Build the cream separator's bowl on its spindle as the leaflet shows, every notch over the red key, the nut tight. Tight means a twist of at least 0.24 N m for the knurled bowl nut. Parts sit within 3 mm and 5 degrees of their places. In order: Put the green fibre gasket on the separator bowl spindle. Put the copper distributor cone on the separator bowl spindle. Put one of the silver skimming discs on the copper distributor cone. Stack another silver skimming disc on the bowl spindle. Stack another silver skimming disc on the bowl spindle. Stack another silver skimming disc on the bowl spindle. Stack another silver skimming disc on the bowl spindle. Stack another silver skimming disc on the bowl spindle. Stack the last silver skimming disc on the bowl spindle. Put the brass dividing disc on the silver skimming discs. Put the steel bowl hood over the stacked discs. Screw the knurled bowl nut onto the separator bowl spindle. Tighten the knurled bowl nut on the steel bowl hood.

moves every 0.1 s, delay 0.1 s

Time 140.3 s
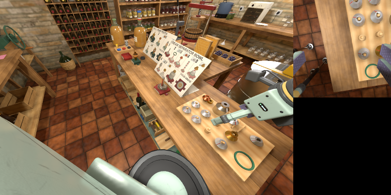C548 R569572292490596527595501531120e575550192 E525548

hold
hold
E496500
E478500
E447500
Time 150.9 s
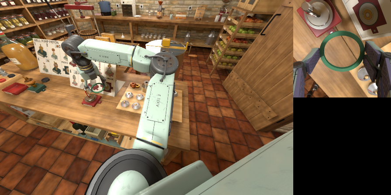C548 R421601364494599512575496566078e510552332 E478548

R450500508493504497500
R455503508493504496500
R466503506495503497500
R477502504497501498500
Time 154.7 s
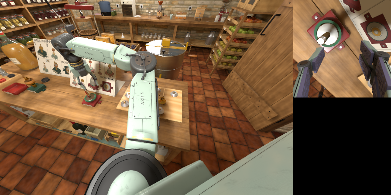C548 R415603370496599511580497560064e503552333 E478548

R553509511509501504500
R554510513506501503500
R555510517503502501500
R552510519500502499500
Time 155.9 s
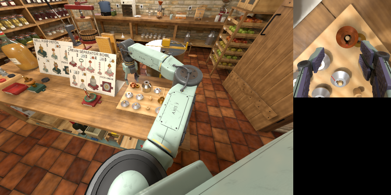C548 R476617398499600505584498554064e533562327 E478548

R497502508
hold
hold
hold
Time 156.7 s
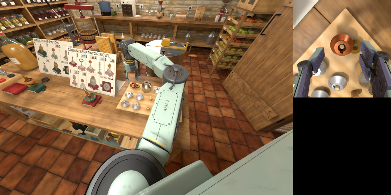C548 R476620401500600500587500550064e530564329 E478548

R500518500
R500516500500501500500
R500510500
R500506500
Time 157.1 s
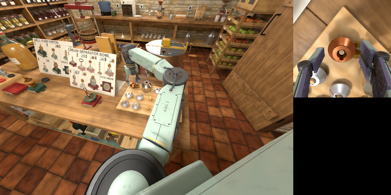C548 R476626401500600500589500546064e530567329 E478548

R500502500
hold
R500500500500500500482
hold
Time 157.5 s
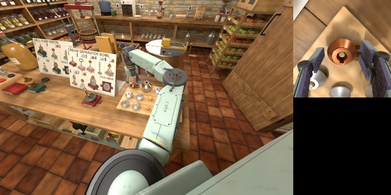C548 R475628401500600500589500546064e530568329 E478548

hold
hold
hold
hold
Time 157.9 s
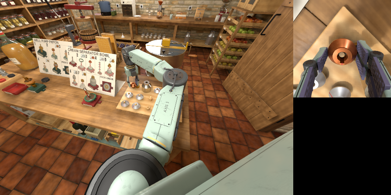C548 R476628401500600500589500546051e530568329 E478548

R500500500500500500494
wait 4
R500491500
R500481499501501500500
R498471495504503501500
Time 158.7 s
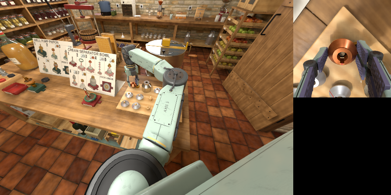C548 R476626401500600500589500546051e530567329 E478548

R496467489507505502500
R493471483510508504500
R491478479512511505500e528488482
R486481476513512505500e525488482
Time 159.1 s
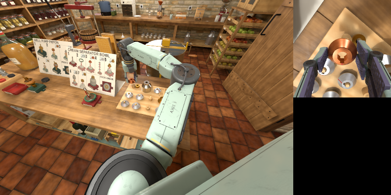C548 R473614396497599513593498537051e537560325 E478548

R480481474511513505500e515487487
R470480473506513504500
R460480473501514504500
R454481475497513504500
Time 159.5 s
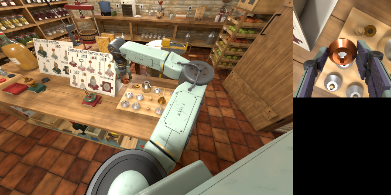C548 R463606385495596527598500518051e543555319 E478548

R453483477494512504500
R451484478493511504500
R449486479493511503500
R448491482493510502500
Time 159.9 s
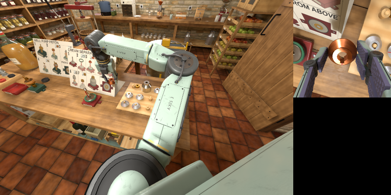C548 R443598375494598520600506500051e530549324 E478548

R448497485493509501500
R447504489492508499500
R446509492493508498500
R449513494493507498500
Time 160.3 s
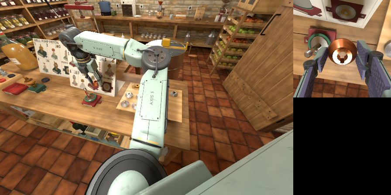C548 R420598369496600509599505486051e510547330 E478548

R455513496494506498500
R465510497495504498500
R478506499498502499500
R489503500500501500500
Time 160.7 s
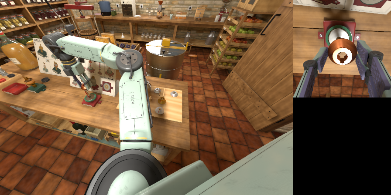C548 R403603368500600501598500478051e485551332 E478548

hold
R500500500500500500500
hold
R500500500
R500505500
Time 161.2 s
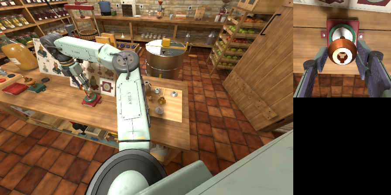C548 R402603368500600501598500478051e484552332 E478548

R500510500
R501513500
R501514500
R500515500
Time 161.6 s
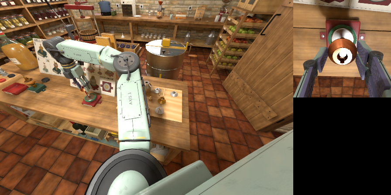C548 R402608368500600501598500478051e485553333 E478548

R500516500
R500521500
R500526500
R500528500
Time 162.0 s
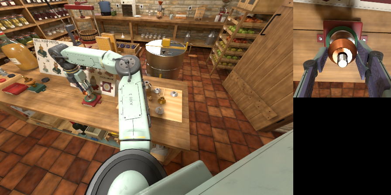C548 R402616368500600501598500478051e485556334 E478548

R500525500
R500518500
R500511500
R500505500
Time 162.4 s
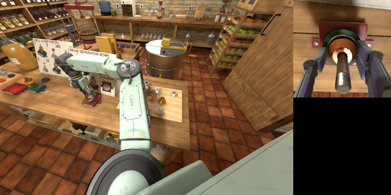C548 R402625368500600501598500478051e486561335 E478548

hold
hold
R500500500500499500510
hold
